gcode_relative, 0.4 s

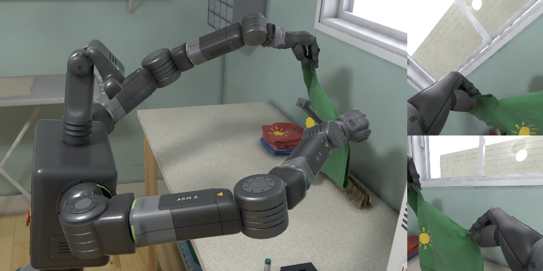R 740 21 1131, 38 71 -60, 84 0 54, 0, tips 15 40 125, 21 54 126, 4 50 127, -13 47 122, -28 49 109. L 738 238 1250, 54 5 -84, -84 0 -54, 0, tips 14 -40 125, 22 -51 126, 4 -50 126, -12 -47 122, -28 -48 110. Base. Camera 15 -1046 1638, 27 88 -40, 96 -28 3

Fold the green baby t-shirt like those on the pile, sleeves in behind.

T1 G91 G1 X-23.4 Y-0.4 Z-17.9 A-0.1 B2.4 C0.3 S0.0
T2 G91 G1 X-23.5 Y0.0 Z-18.1 A-0.1 B2.7 C0.1 S0.5
